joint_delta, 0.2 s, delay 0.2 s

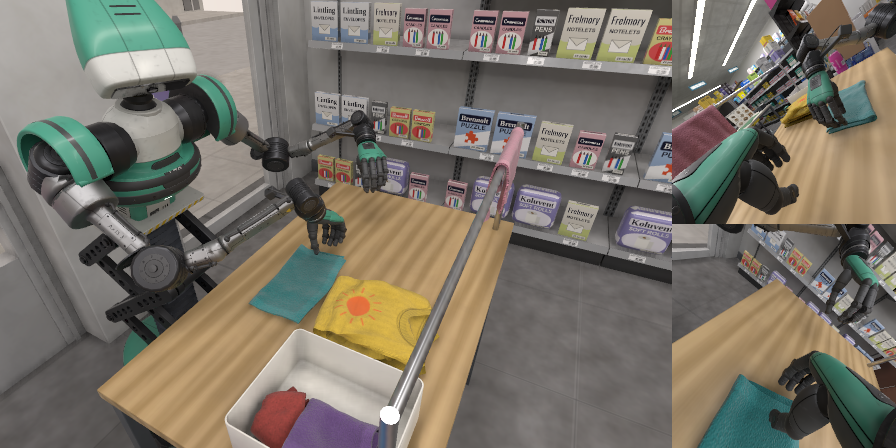R joints 62 4 -51 84 60 -82 -32, 492 119 41, 0 -5 -100, 2 100 -5, 35, tips 14 22 124, 21 72 125, 4 72 125, -12 73 121, -28 75 110. L joints 25 41 17 96 92 -84 -53, 527 335 118, 24 -34 -91, -52 74 -42, 33, tips 15 -23 125, 21 -71 125, 4 -71 125, -13 -72 122, -28 -73 110. Torso joints 171. Base. Camera 931 -619 666, -39 74 -55, 89 46 -2

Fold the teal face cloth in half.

R492493491472507514456499t500500500i500500500m500500500r500500500l500500500 L500500500500500500500501t500500500i500499500m500500500r500500500l500500500 B500500500
